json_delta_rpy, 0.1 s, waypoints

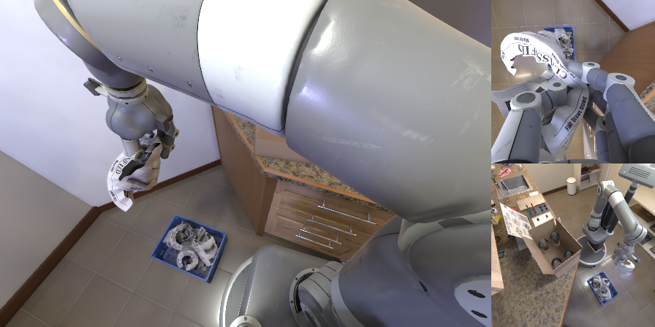R 239 485 1112, 9 24 -97, 98 -17 5, 0, tips 0 -9 176, 30 -2 175, 0 13 180, -30 -1 175. Base. Camera 11 178 1460, 57 17 -81, 29 -96 0

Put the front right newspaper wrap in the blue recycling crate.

{"arm": {"position": {"x": -21.5, "y": 11.7, "z": -85.6}, "rotation": {"roll": -0.3, "pitch": 2.7, "yaw": -8.0}, "thumb": {"thumb_x": 0.0, "thumb_y": 19.4, "thumb_z": -10.2}, "index": {"index_x": 0.0, "index_y": -3.0, "index_z": -1.6}, "middle": {"middle_x": 0.0, "middle_y": -17.9, "middle_z": -6.9}, "ring": {"ring_x": 0.0, "ring_y": -4.1, "ring_z": -2.1}}, "base": {"forward": 0.0, "left": 0.1, "turn_left": -0.1}}
